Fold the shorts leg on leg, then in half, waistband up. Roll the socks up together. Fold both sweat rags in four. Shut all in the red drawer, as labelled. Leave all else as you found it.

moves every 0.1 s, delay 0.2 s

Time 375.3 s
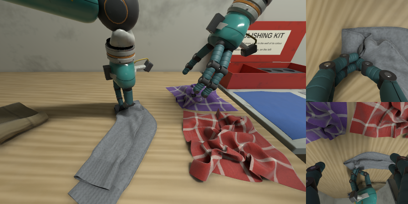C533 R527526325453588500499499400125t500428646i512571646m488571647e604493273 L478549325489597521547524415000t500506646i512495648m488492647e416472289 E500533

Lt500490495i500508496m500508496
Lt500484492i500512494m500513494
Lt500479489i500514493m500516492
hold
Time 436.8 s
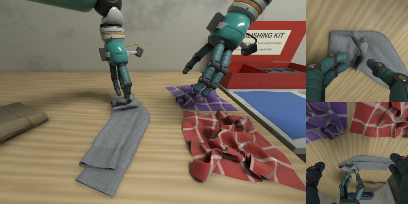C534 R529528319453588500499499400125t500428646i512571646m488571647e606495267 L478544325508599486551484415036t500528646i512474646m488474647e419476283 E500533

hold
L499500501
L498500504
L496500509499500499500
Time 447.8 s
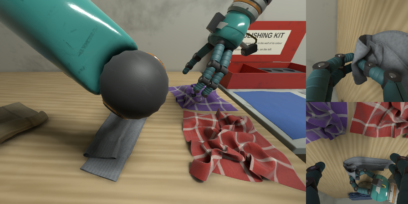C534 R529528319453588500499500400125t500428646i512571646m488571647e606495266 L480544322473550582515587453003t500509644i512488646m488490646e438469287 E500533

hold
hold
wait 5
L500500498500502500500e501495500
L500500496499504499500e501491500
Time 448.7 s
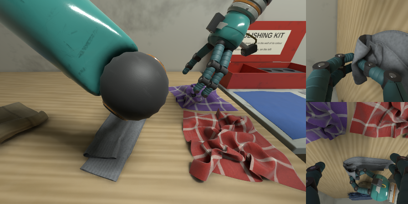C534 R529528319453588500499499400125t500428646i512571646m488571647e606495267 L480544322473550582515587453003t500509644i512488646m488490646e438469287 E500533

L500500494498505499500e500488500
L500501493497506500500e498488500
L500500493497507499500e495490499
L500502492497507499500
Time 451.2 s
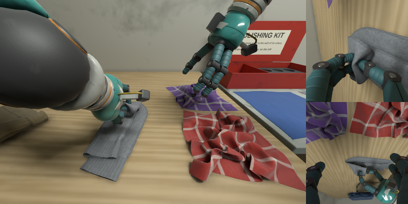C534 R529528319453588500499499400125t500428646i512571646m488571647e606495267 L480549312505570571496571430003t500509644i512489646m488490646e424457284 E500533

L499501506495502500500
L500501505496502500500
L500501503
L500500502499500500500
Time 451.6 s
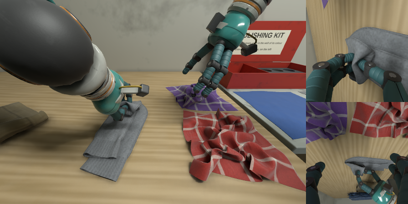C534 R529528319453588500499499400125t500428646i512571646m488571647e606495267 L480549315506575566493566425003t500509644i512489646m488490646e422454283 E500533

hold
L500500500
hold
hold
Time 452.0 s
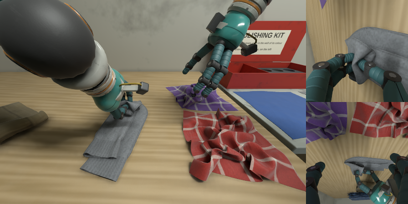C534 R529528319453588500499499400125t500428646i512571646m488571647e606495267 L480549316507577564493564424003t500509644i512489646m488490646e421453283 E500533

hold
L500500500498501501500t500493497i500506498m500506497
L500500500495501501500t500503499i500498499m500497499
L500500499493501501500t500514501i500489500m500487500
L500500499491501501500t500517502i500486501m500484501
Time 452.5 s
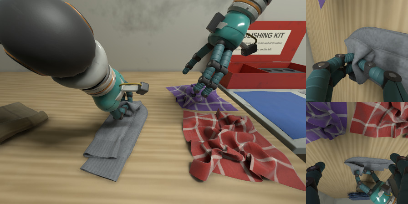C534 R529528319453588500499499400125t500428646i512571646m488571647e606495267 L480549316507579561491562422004t500510644i512488646m488490646e421452283 E500533

L499500499490501502500t500515502i500487501m500486501
L499500499489501502500t500507501i500493501m500493501
L500500498489500501500m500497500
L500500498490500501500
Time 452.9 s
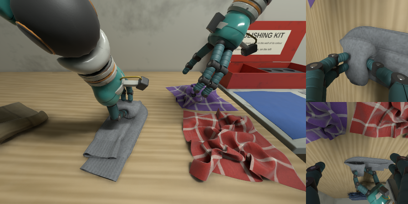C534 R529528319453588500499499400125t500428646i512571646m488571647e606495267 L480550315506587549489550414035t500527646i512475646m488475647e422447282 E500533

L500500499490501501500
L500500498490501501500e507490499
L500500498490501502500
L500500498490500502500
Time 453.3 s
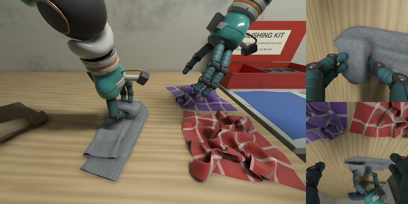C534 R529528319453588500499499400125t500428646i512571646m488571647e606495267 L480550314505593537488538408036t500527646i512474647m488474647e423444282 E500533

L500500498490500501500
L499500497490500501500
L499501497490500501500
L499501498490501501500
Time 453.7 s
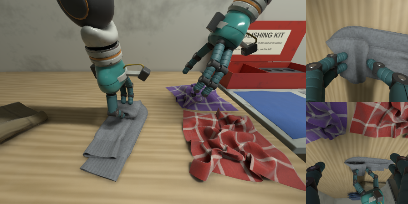C533 R527527321453588500500499400125t500428646i512571646m488571647e605494269 L478549315503597523487523404036t500527646i512474647m488474647e424441283 E500533

L499500498491501501500
L500500498494500501500
L500500499497500501500
hold
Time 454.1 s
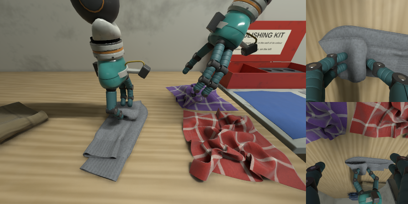C534 R529528319453588500499499400125t500428646i512571646m488571647e606495267 L479550311501600510485510402036t500527646i512474647m488474647e425444282 E500533

hold
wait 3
L500499500502500500500t500508500i500492500m500492500
L501499501504501499500t500510500i500490500m500490500
L501498502506501499500m500492500
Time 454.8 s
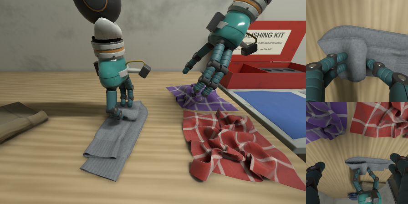C534 R529528319453588500499499400125t500428646i512571646m488571647e606495267 L479550311501600509485509401037t500527646i512474647m488473647e425444282 E500533

L501498503507501499500
L501499502508501499500
L501500501508502498500m500499500e502492497
L500501499508501498500
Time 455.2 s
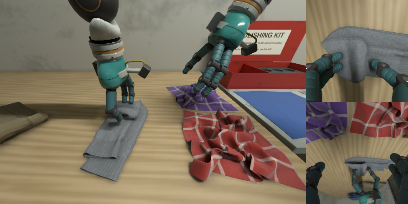C534 R529528319453588500499499400125t500428646i512571646m488571647e606495267 L480549312502599516484516403054t500536646i512465647m488465647e425442282 E500533

L500502499507500499500
L500504498505500499500
L500503499503500499500
hold
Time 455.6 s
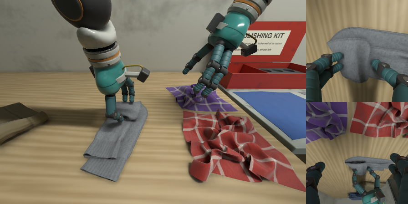C533 R527526325453588500499499400125t500428646i512571646m488571647e604493273 L478548318505596528484528405055t500537646i512464647m488464647e425439287 E500533

L500500500501500500500
hold
hold
L500501501501500500500t500495500i500504500m500504500
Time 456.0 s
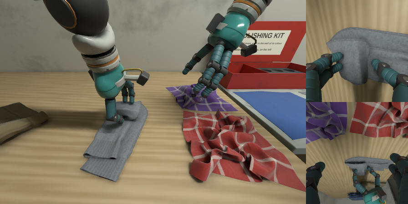C533 R527526325453588500499499400125t500428646i512571646m488571647e604493273 L478549318506595530484531406055t500537646i512464647m488464647e424439287 E500533

L500501503503500500500t500488500i500512500m500512500
L500501503503500499500t500488500i500512500m500512500
L501500503503500499500t500487500i500512500m500512500
L501500503503500499500t500488500i500512500m500512500
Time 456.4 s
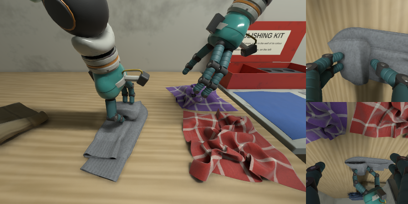C533 R527526325453588500499499400125t500428646i512571646m488571647e604493273 L478549319505594533484533407048t500533646i512468647m488468647e424440287 E500533

L501501503504501500500t500494498i500504499m500504499
L500501503504500500500t500490497i500508498m500508498
L500501502503500499500t500486494i500511496m500511496
L500500503503500499500t500488496i500510497m500510497
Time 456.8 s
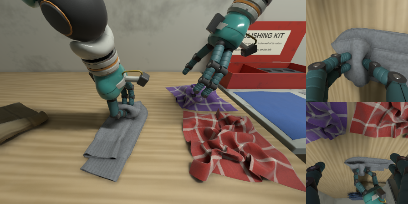C533 R527526325453588500499499400125t500428646i512571646m488571647e604493273 L479549320507593537484538409020t500518646i512481647m488481647e424441287 E500533

L501500503503500500500
L501501503504500500500t500495498i500505499m500505499
L501501503504500499500
L500501503503500499500t500496499i500504499m500504499
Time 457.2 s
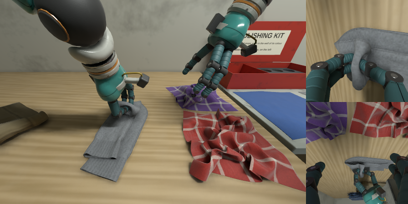C533 R527526325453588500499499400125t500428646i512571646m488571647e604493273 L479549322507590542484543411005t500510642i512488644m488488644e423443288 E500533

L500500503503500499500i500503499m500503499
L500500503504500500500t500498500i500502500m500502500
L501500503503500500500t500499500i500501500m500501500
L501501502t500500501i500501500
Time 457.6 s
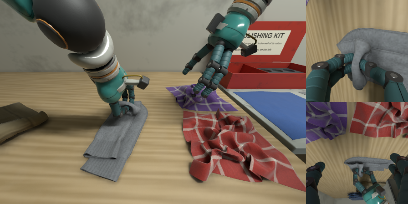C533 R527526325453588500499499400125t500428646i512571646m488571647e604493273 L479549323508588546485547413005t500510643i512488645m488488645e422444288 E500533

L500501501501500500500i500501500m500500501
Lt500501501i500500501m500499501
hold
hold
